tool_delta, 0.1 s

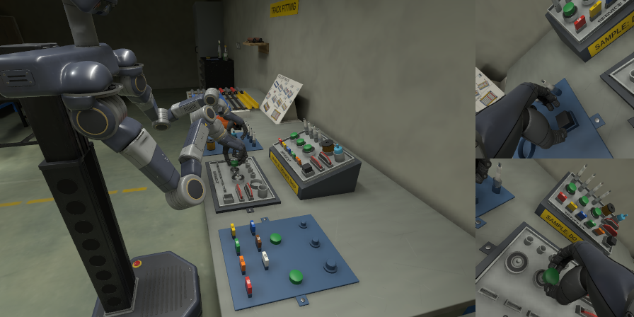R -20 487 884, -1 100 -1, 98 1 21, 24, tips 15 26 124, 24 65 125, 6 64 125, -10 42 56, -22 41 51. L -12 485 1141, 0 100 0, -98 0 -21, 42, tips 15 -19 125, 24 -75 125, 6 -75 125, -10 -40 66, -21 -39 59. Base. Camera 544, -1 47 88, 100 1 0

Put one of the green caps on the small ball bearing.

R504500506500500500485t502516495i499491498m499493498r500500500l501499501 L500500500500500500501t500500500i500499500m500500500r500500500l500500500
